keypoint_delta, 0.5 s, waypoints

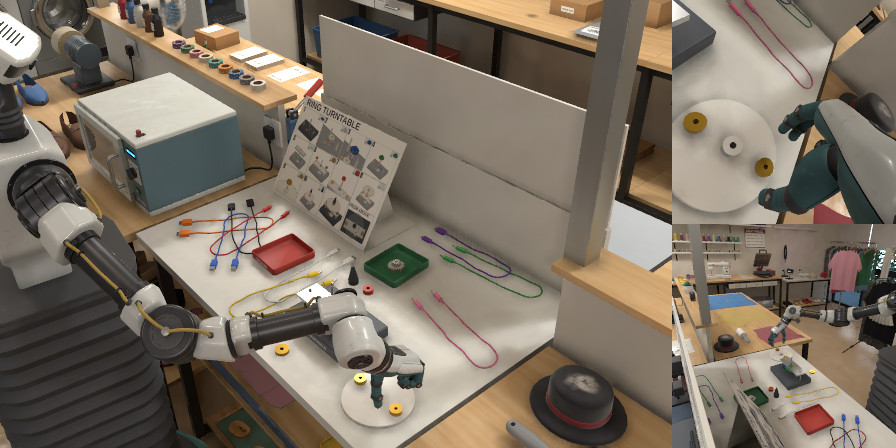R 65 1027 973, 0 100 -1, 76 1 65, 68, tips 15 5 125, 24 89 125, 6 88 126, -10 41 63, -22 40 58. Camera 1955, -2 55 83, 100 5 0

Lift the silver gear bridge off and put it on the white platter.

R472411557496501500505500503t500499500i500501500m500501500r500500504l500499501
